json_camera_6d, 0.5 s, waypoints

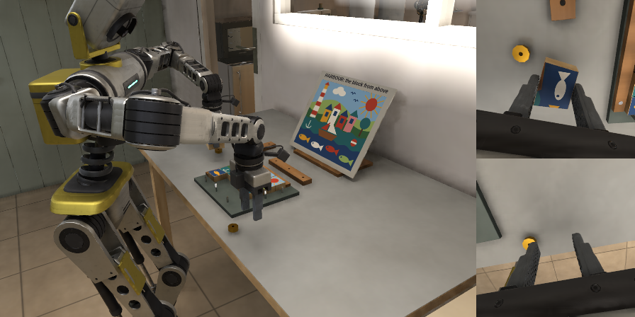R 32 125 949, 5 91 42, 50 34 -80, 45. L -82 -62 1393, 5 90 42, 19 41 -89, 45. Base. Camera 601, -5 -91 -42
{"right": {"position": [0.032, 0.125, 0.949], "rotation": [0.864, -0.249, 0.437, 0.500, 0.341, -0.796], "gripper": 0.045}, "left": {"position": [-0.082, -0.062, 1.393], "rotation": [0.980, -0.123, 0.158, 0.195, 0.409, -0.892], "gripper": 0.045}, "base": [0.000, 0.000, 0.000]}

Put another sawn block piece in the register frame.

{"right": {"position": [0.032, 0.125, 0.949], "rotation": [0.864, -0.250, 0.436, 0.500, 0.342, -0.795], "gripper": 0.045}, "left": {"position": [-0.066, -0.002, 1.259], "rotation": [0.768, 0.236, -0.595, -0.639, 0.349, -0.686], "gripper": 0.042}, "base": [0.000, 0.000, 0.000]}
